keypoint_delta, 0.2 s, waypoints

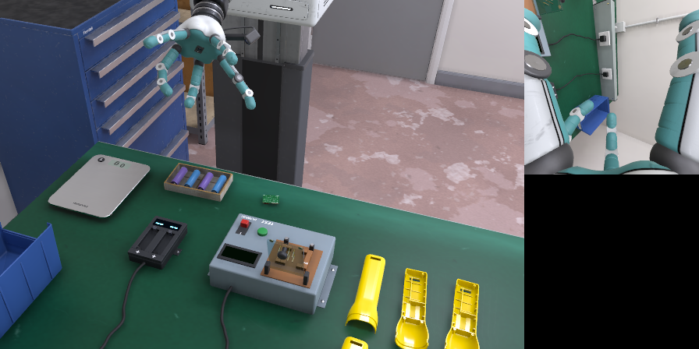R -121 454 857, -14 48 -87, -90 -42 -8, 158, tips 0 -119 127, 112 -36 130, 69 95 130, -23 32 147, -37 -12 147. Camera 840, 1 60 80, 100 -2 0

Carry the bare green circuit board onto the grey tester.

R531527521513534550522537491t500500500i500500500m500500500r500500500l500501499
